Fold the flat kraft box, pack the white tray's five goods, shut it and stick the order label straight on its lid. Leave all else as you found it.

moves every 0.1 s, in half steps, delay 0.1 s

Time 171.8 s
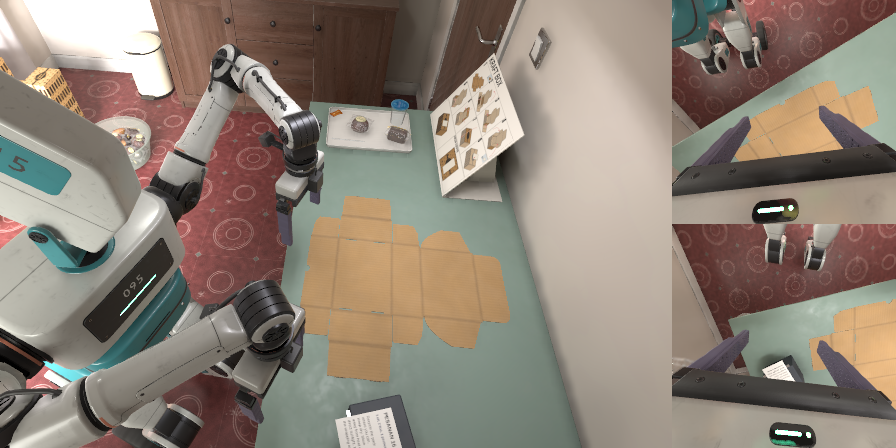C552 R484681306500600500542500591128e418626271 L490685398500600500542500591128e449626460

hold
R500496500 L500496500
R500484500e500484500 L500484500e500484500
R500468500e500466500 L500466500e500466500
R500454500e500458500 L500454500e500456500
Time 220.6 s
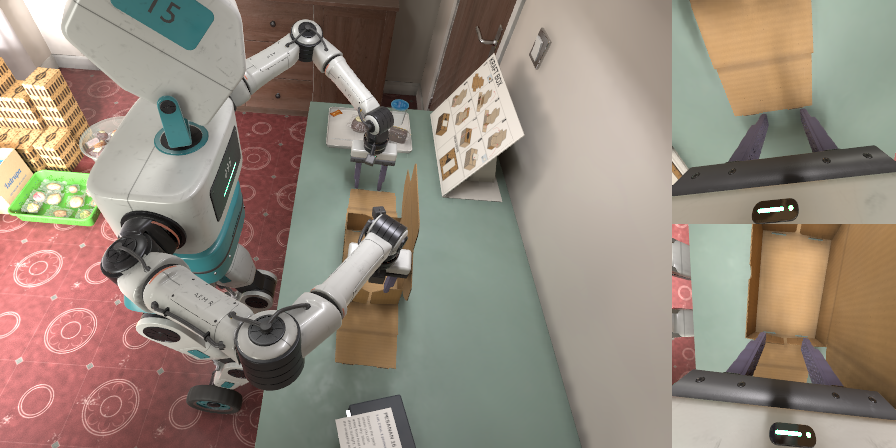C552 R532711371501599516599501488066e486635301 L538730471500600506400500509060e488637516

L500504483
L500500483
L500492483497500501500e502490494
L500484483
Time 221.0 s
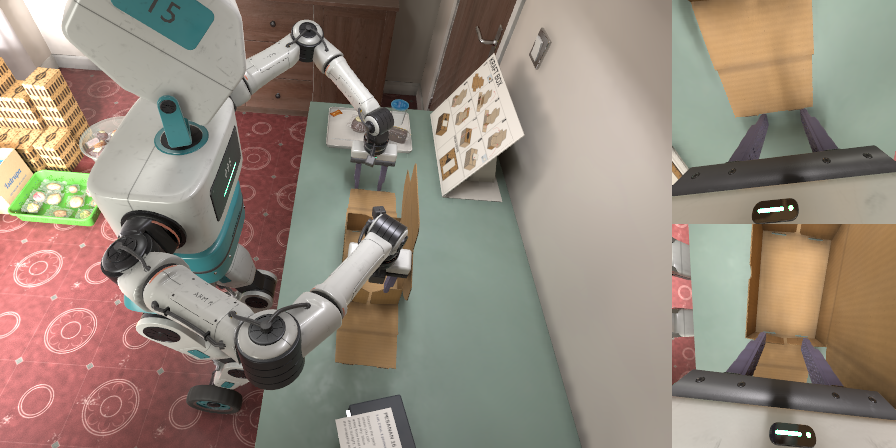C552 R532711371501599516599501488066e486635301 L538730471500600507400500510060e489637516

L501480481
R498532495 L501478481
L502474479
L501470475
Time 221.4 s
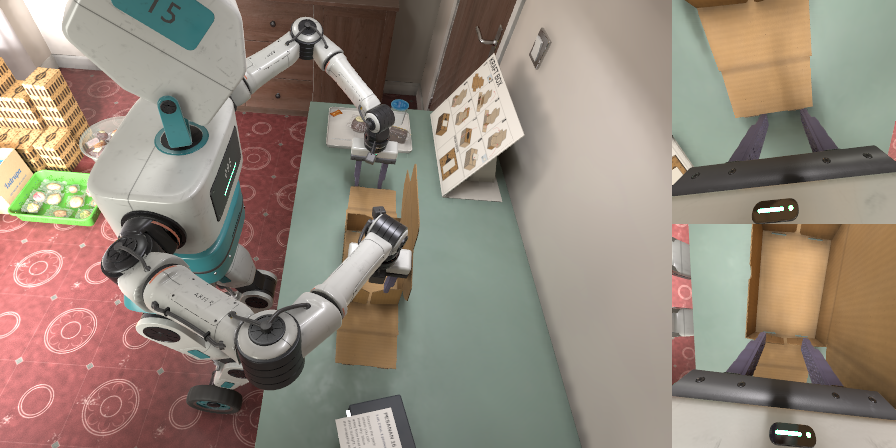C552 R532711371501599516599501488066e485635301 L538726470500600507400499510060e488635516

L501470470
L500470466
L499474463
L501488470
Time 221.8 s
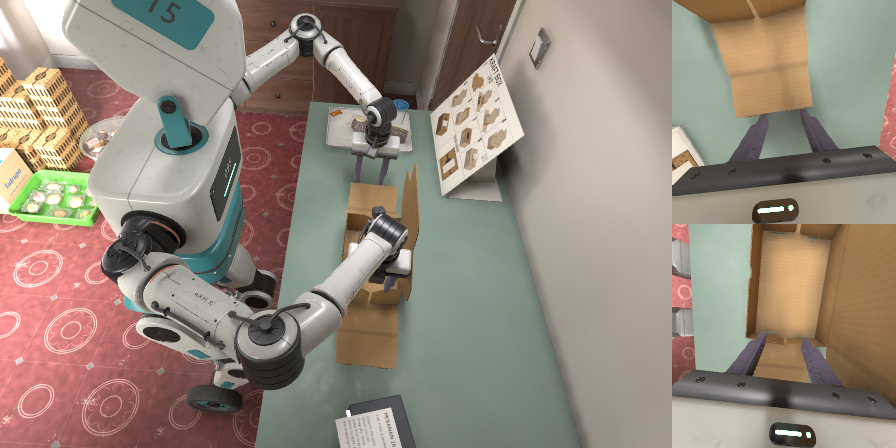C552 R532711371501599516599501488066e485635301 L537719467500600507400499510060e488632514

L501500481
hold
hold
hold
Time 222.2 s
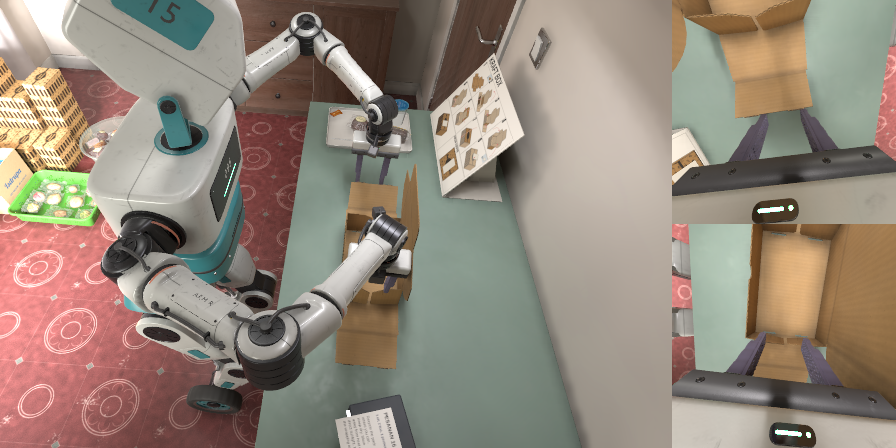C552 R532711371501599516599501488066e485635301 L537717465500600506400499510060e489631514

hold
L505512515
L506522534
L507536537496500499500
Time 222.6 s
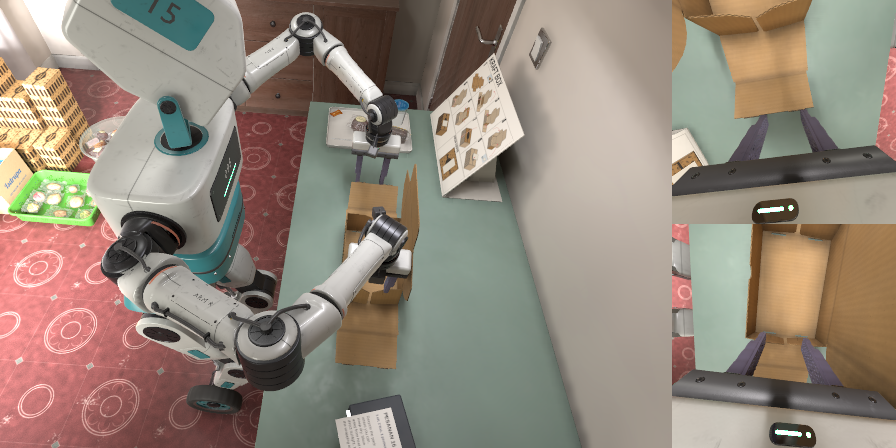C552 R532711371501599516599501488066e485635301 L537718466500600506400499510060e488632515

L507548526494500500500
L503550514491500501500e493518512
L501542498486500503500
L501522486480500503500
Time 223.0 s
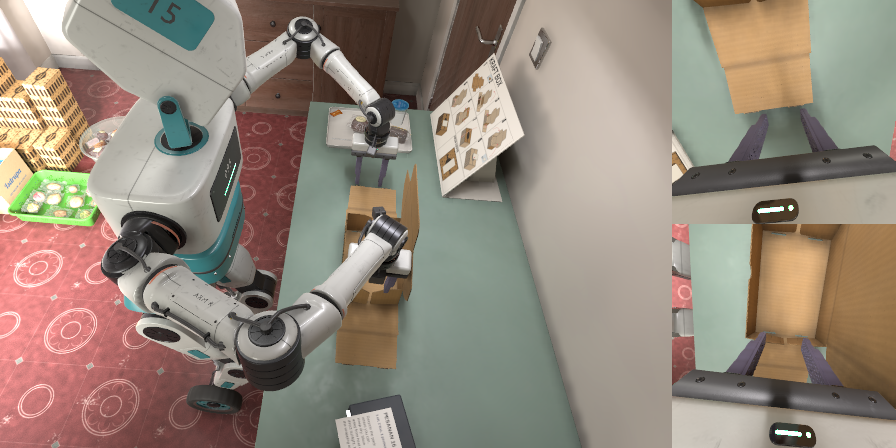C552 R532711371501599516599501488066e485635301 L538727472500600501400500509060e486636519

L501506477478500502500
L501492477478500502500
L499482474478500502500
L500476468476500501500
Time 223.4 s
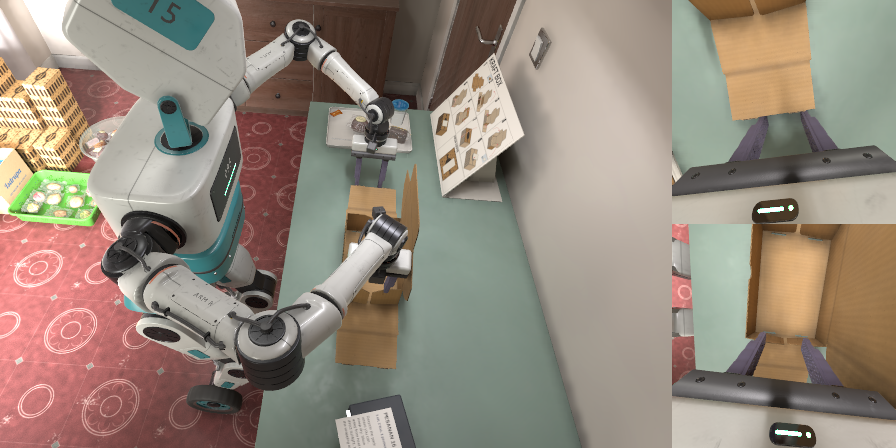C552 R532711371501599516599501488066e485635301 L538729469498599485400500510060e483640522

L500474461475500503510
L504478457478498502500
L510480457482498502520
L514482458484498502500
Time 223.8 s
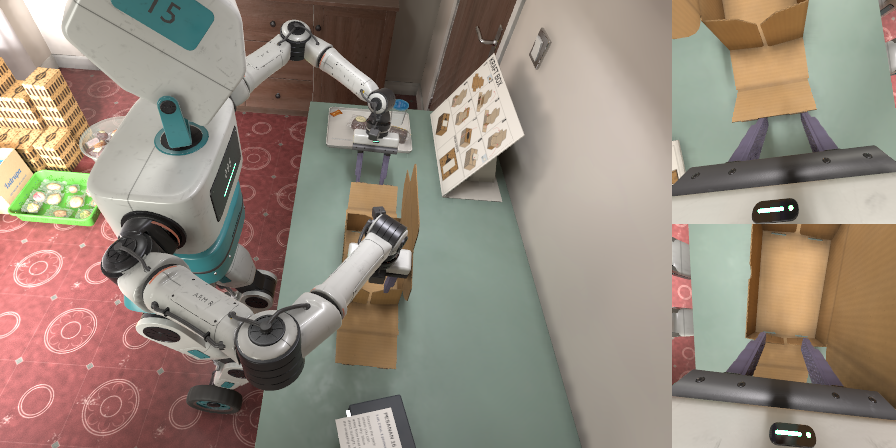C552 R532711371501599516599501488066e485635301 L538723463497595469401500510060e480642525

L515486461487500501500
L509494476491500501500
hold
hold
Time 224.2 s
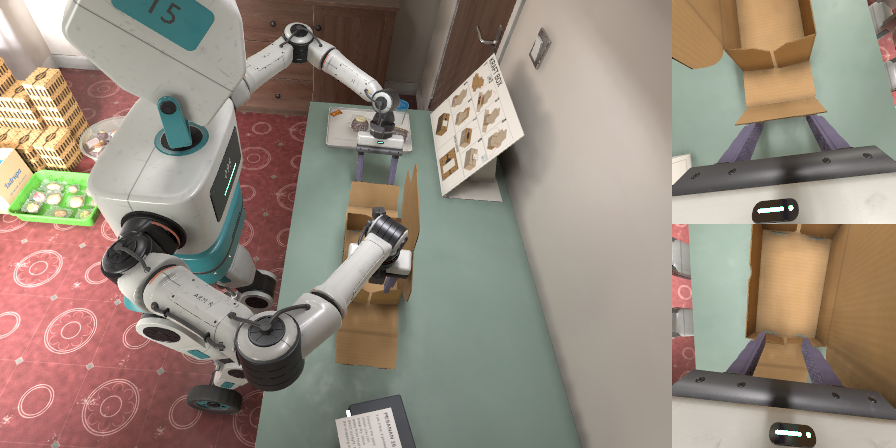C552 R532711370501599516599501488067e485635301 L540720455496592460400500510080e482642523

hold
hold
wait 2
L505504498
hold
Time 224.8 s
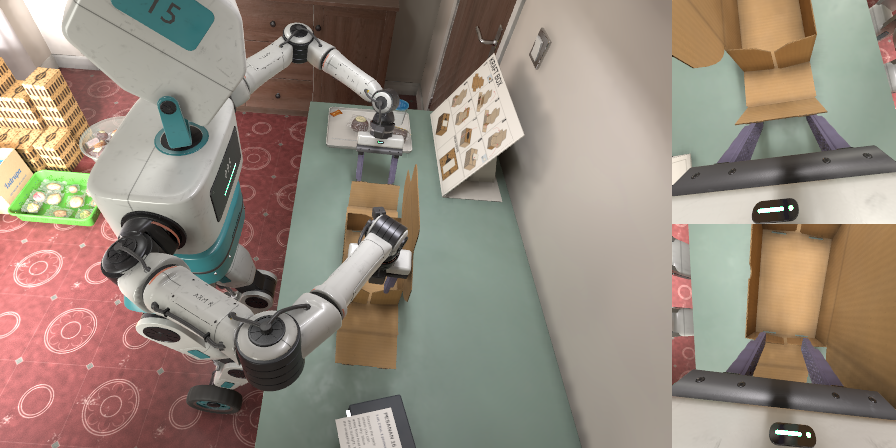C552 R532711370501599516599501488067e485635301 L540720455496591459400500509080e482642523

hold
hold
L505482487509488505510
L506462472516474508500
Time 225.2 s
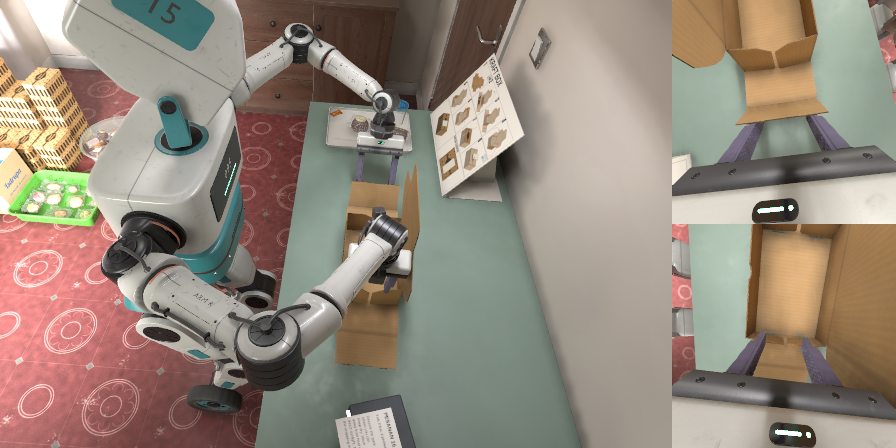C552 R532711370501599516599501488067e485635301 L540720455496592460400499508080e482643523

L503454465520470510500e524452466
R499532497 L499458465520470510500e523450462
L496462460519470507500
L495468451519470505500
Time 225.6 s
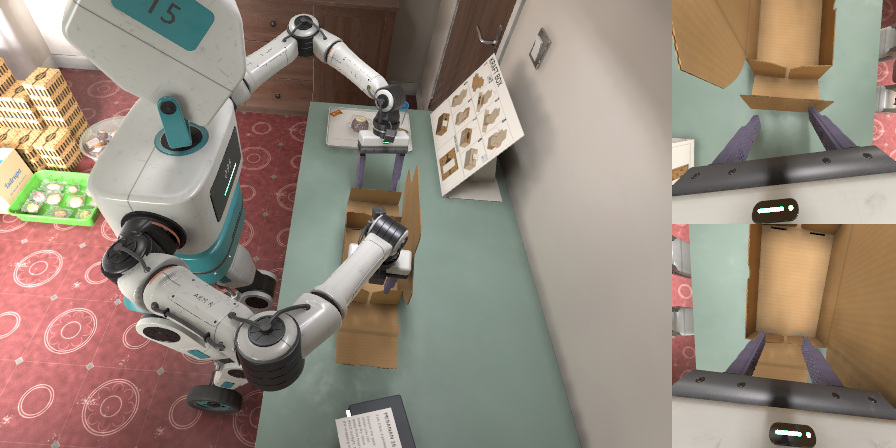C552 R532711370501599515599501489068e485635301 L540710447497596473401493485090e487633516

L493474446517468505500
L491482445516468502500
L489492444518468498500
L488502444516468498500
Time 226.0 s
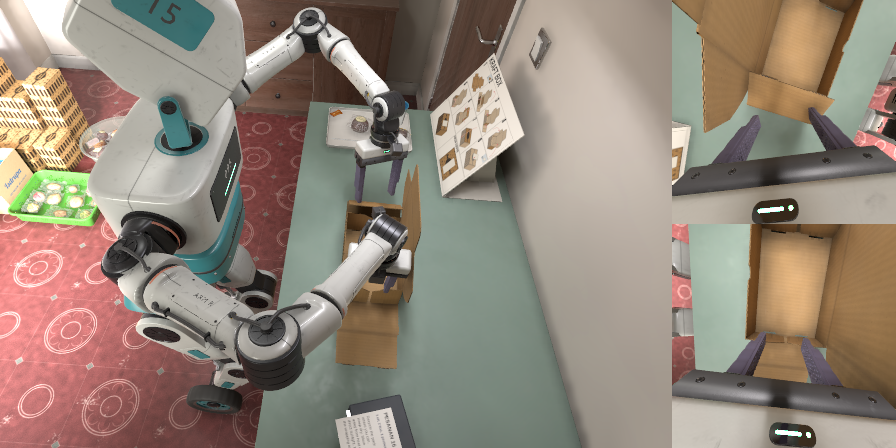C552 R532711371501599516599501488066e486635301 L538704436501599487408495461090e493624505

L486514443516470498500e521468429
L489524446515474495500e521474424
L503530465508480495500e515490450
L516536487501486492500
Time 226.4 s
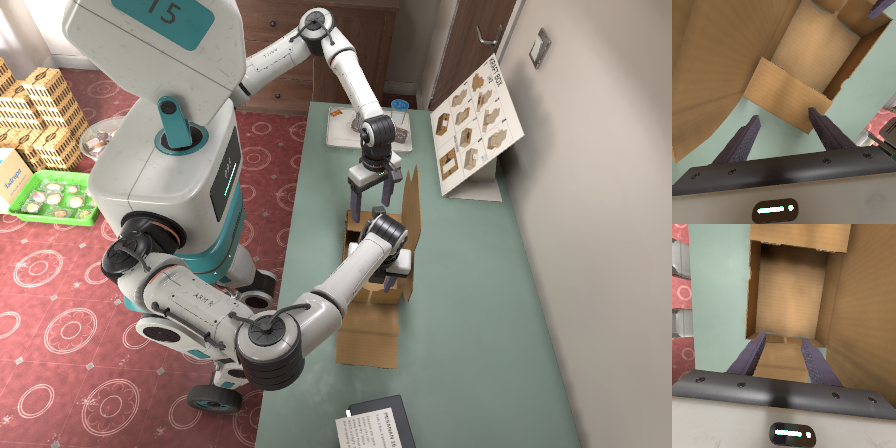C552 R532711371501599516599501488066e486635301 L535707424506600499419504442090e498617489

L522538498499500487500
L520536499499514485500
L521532502503524482500
L522530504507528481500
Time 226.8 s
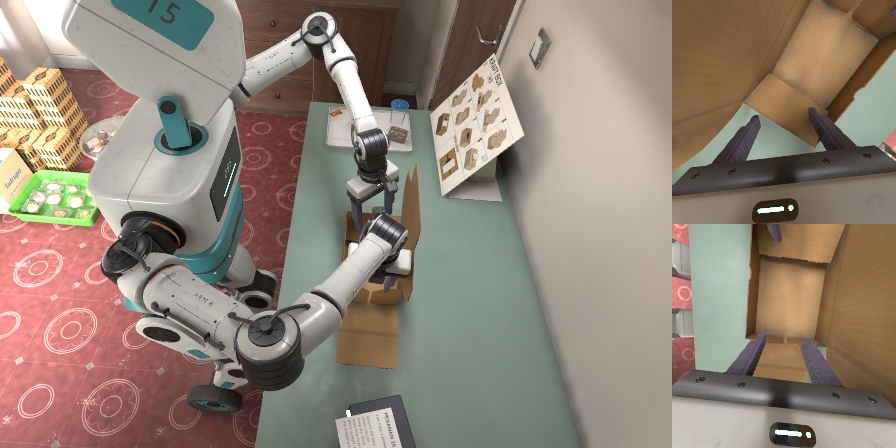C552 R532711371501599516599501488066e485635301 L538714423516599499418512445090e499618486

L517520505508526486500
L513510505507522492500
L512506507507518494500
L512506509507520492500
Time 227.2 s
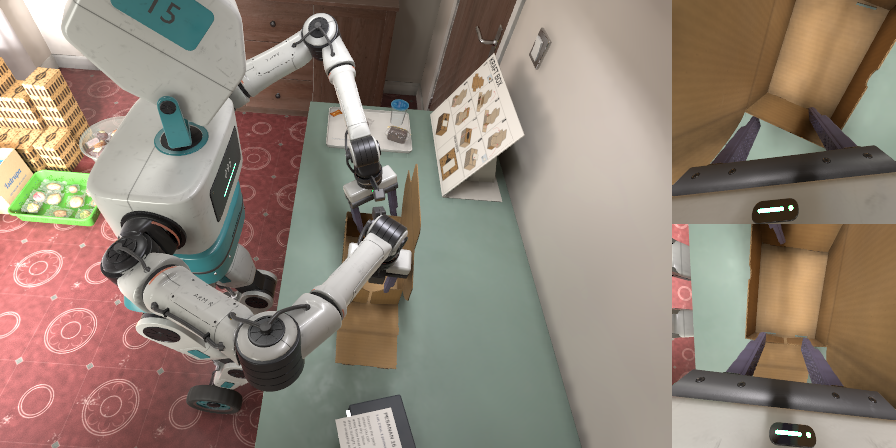C552 R532711371501599516599501488067e485635301 L541717424525597500410523462091e499619486

L511506511510526491500
L510504513511528489500e501512515
L509500510508518486500e500510517
L506496507505504483500
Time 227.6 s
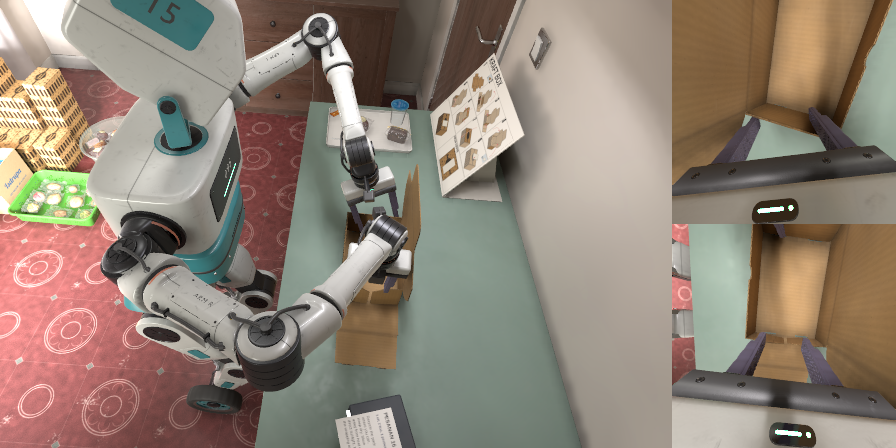C552 R532711371501599516599501488067e485635301 L542718425531595499407530478091e499620488

L503494508504498478500
L505494508502498477500
L505494508502500479500e497504507
L505494508503502482500e501516513
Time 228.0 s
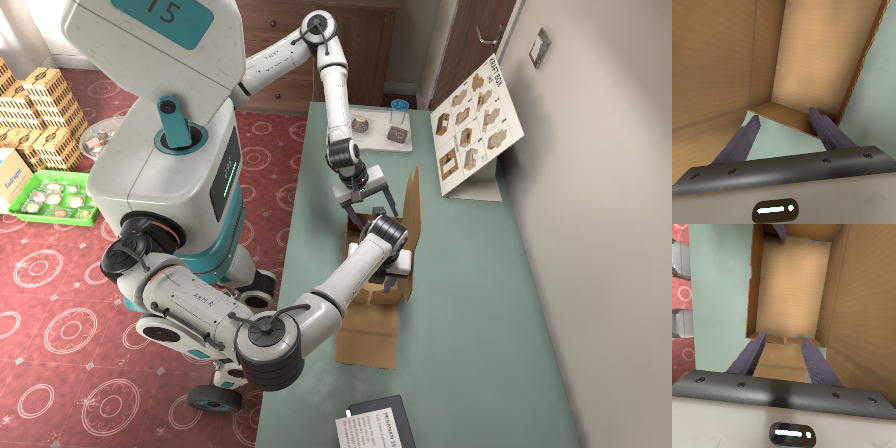C552 R532711371501599516599501488067e485635301 L542716425545589499413544477091e498618489

L505494508503502482500e502510507
L505496508505504481500e503502499
L505500504513514488500
L504506501521522495500
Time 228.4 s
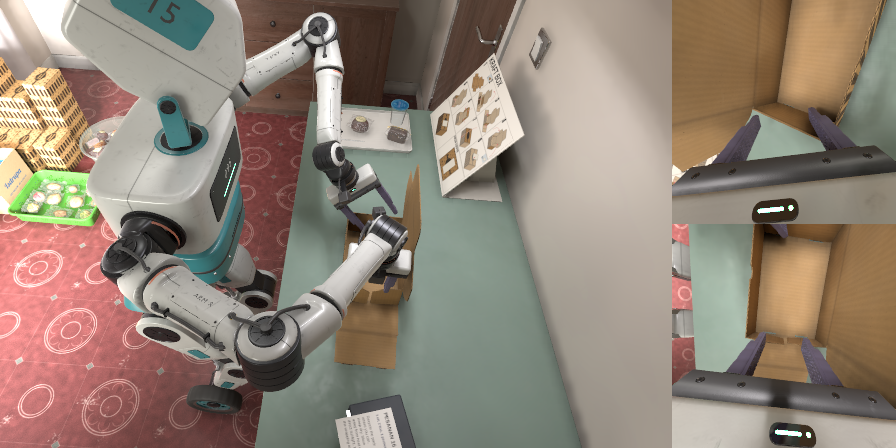C552 R532711371501599516599501488067e485635301 L542714425556583498419555480090e499620491

L501514503520520499500
L502522507513514501500
L502530511507508503500
L501536515507504505500
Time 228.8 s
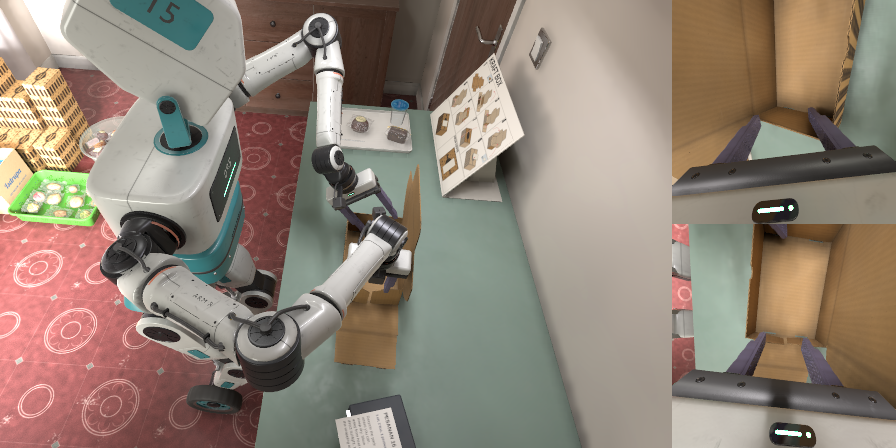C552 R532711371501599517599501488067e486635301 L542715423556583498417556495088e499619488

L498544516507502505500
L496552516e513532499
L495552517506500507500e513532501
L495550517
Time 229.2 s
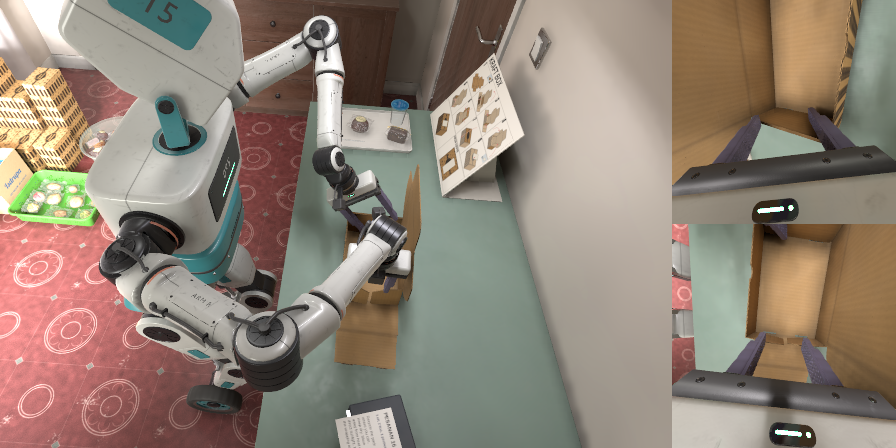C552 R532711371502599516599501488067e486635301 L542716423556583498417556497089e500621488

hold
hold
L495512509499492502500
R500528496 L494478500494486498500
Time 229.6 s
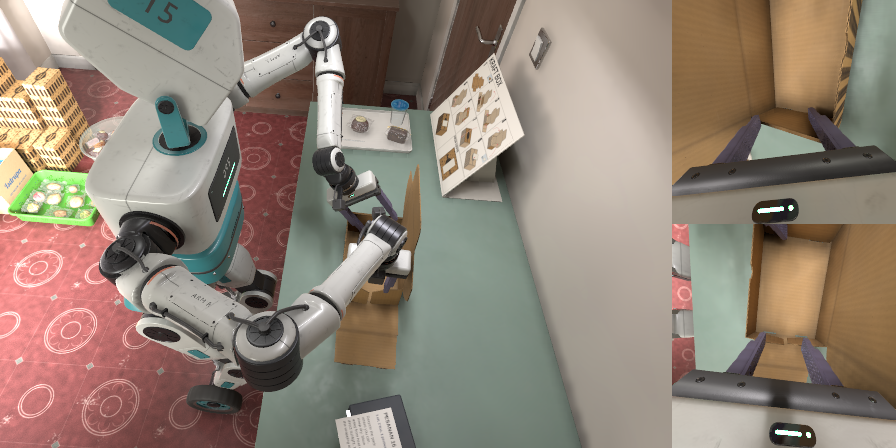C552 R532711371501599516599501488067e486635301 L542716423556583499417556496089e500622488

R504508495492498499500 L499470485491492501500
R508484490490496498500e505480515 L499480470493502508500
R505474470490496498500e492472499 L497498458491508518500
R491476445490498498496 L491508451486510525486
